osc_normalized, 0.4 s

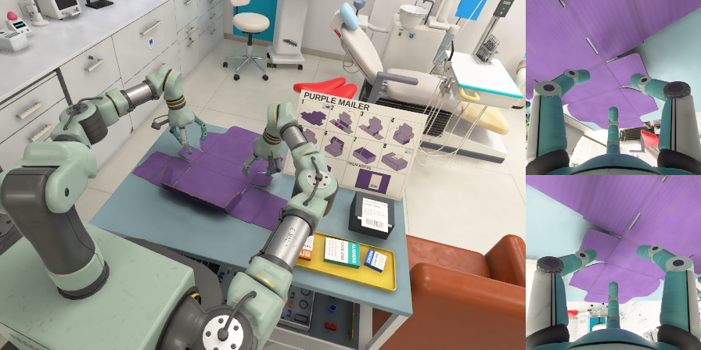R 653 -39 71, 6 23 -97, 2 97 23, 69, tips 0 -36 145, 40 23 147, -40 23 146. L 661 226 72, 4 -24 -97, 5 97 -23, 70, tips 0 36 145, 40 -23 147, -40 -23 147. Base. Camera -110 -294 809, 69 21 -69, 37 -92 9

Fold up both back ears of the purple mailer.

[-0.010, -0.114, -0.169, 0.281, -0.018, 0.020, -0.07, 0.000, -0.062, -0.001, 0.000, 0.000, 0.000, 0.000, 0.000, 0.000, -0.001, 0.114, -0.172, -0.283, -0.003, -0.010, -0.07, 0.000, 0.063, 0.009, 0.000, 0.000, 0.000, 0.000, 0.000, 0.000, 0.000, 0.000, 0.000]
